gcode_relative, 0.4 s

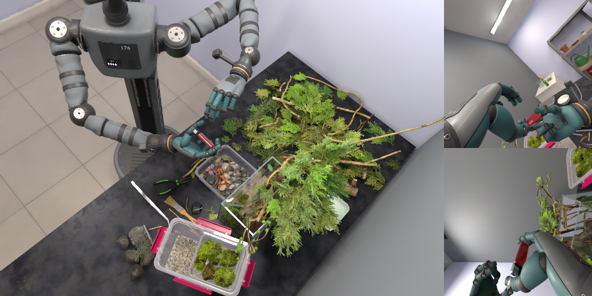R 389 305 1140, -31 62 72, 77 61 -20, 67, tips 15 7 124, 24 99 125, 6 79 125, -10 42 61, -21 40 55. L 351 318 1183, 66 -26 -70, -59 39 -70, 46, tips 15 -16 124, 24 -77 125, 7 -78 125, -10 -40 66, -21 -39 60. Camera 925 277 2042, -48 7 -88, -1 100 8

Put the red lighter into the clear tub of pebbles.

T1 G91 G1 X0.5 Y0.1 Z-0.2 A0.0 B0.0 C0.0 S52.3
T2 G91 G1 X28.9 Y-6.7 Z-29.1 A-0.8 B0.0 C-0.1 S46.3
